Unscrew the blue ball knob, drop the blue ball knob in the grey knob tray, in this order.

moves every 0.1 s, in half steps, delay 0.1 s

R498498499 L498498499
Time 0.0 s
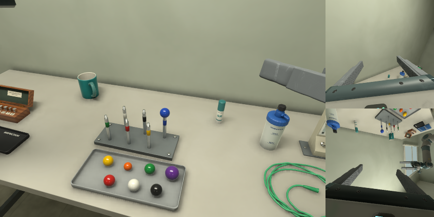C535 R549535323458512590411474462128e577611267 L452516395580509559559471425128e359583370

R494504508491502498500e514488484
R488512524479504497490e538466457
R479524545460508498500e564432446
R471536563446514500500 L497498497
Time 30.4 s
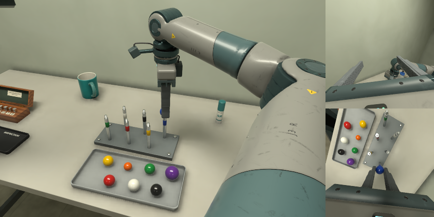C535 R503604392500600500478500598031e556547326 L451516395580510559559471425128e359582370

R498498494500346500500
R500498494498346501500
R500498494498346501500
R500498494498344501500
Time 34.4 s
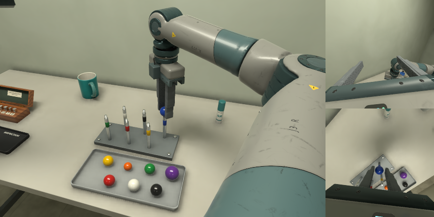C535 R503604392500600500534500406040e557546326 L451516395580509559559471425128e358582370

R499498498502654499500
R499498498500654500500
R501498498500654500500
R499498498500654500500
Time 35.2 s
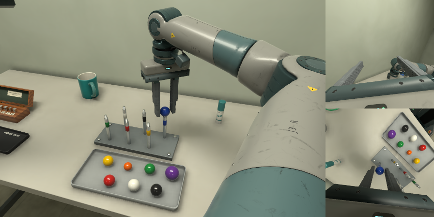C535 R503604392500600500401500486040e556547326 L451516395580509559559471425128e359582370

R501498498500654500500
R499498498500654500500
R499498498502654499500
R499498498502654499500e498498501 Le500504500
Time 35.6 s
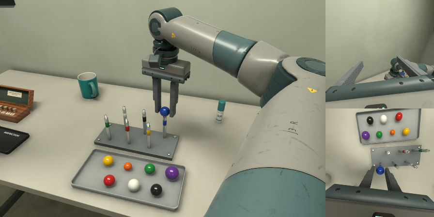C535 R503604392500600500423500564040e556547326 L451516395580510559559471425128e359582370

R499498498502654499500
R501498498500654500500
R499498498500654500500
R499498498500644500500
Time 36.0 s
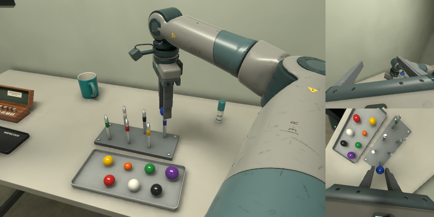C535 R503604392500600500486500599040e556547326 L451516395580509559559471425128e358582370

R499498496
R499498496500536500484
R501498496500460500500
R501498496500404500500
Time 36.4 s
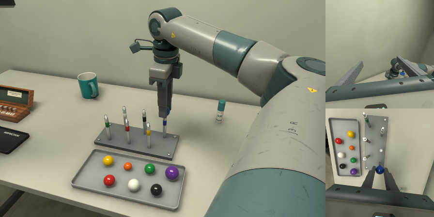C535 R503604392500600500530500595031e556547326 L451516395580510559559471425128e358582370

R501498496500368500500
R501498496500352500500
R501498496500346500490
R500498494498344501500
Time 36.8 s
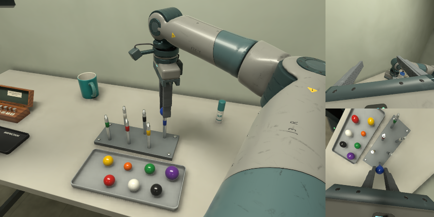C535 R503604392500600500459500591031e557547326 L451516395580510559559471425128e358582370

R500498494498344501500
R500498494498344501500
R500498494500344500500
R500498494499344498500
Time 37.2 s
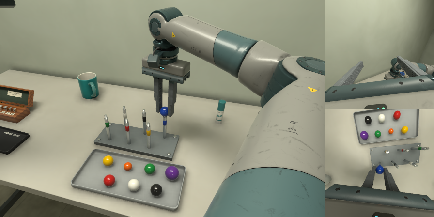C535 R503604392500600501409500541031e557547326 L451516395580510559559471425128e358582370

R500498494498342499500
R502498493498342499500
R502498493498344499500
R502498493499344498500
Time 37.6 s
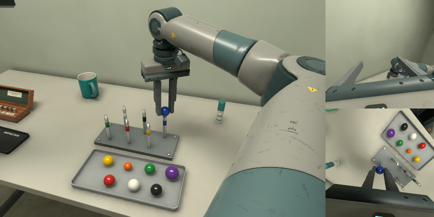C535 R502604392500600501409500459031e556547326 L451516395580509559559471425128e358582370

R502498493499344498500
R502498493499344498500
R505498495499344498500
R505498495499344498500
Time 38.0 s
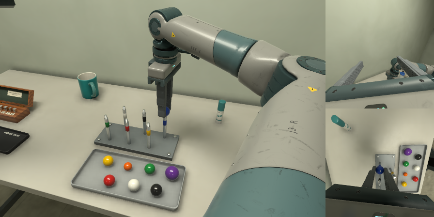C535 R502604392499600500479500402031e556546326 L451516395580509559559471425128e358582370

R505498495499344498500
R505498495499344498500
R503496495499344498500
R503496495499344498500
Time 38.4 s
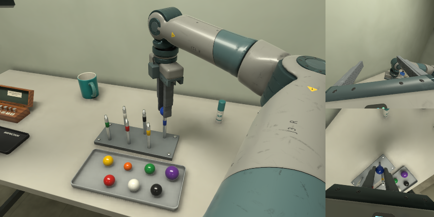C535 R502604392500600500559500419031e556546326 L451516395580509559559471425128e358582370

R503494497500344500500
R503494497500344500500
R503492497500344500500
R503492497500352500500
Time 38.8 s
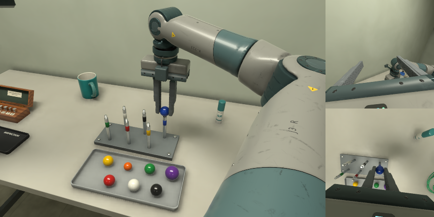C535 R503604392500600500599500490031e556546326 L451516395580510559559471425128e358582370

R503492497500390500500
hold
hold
hold
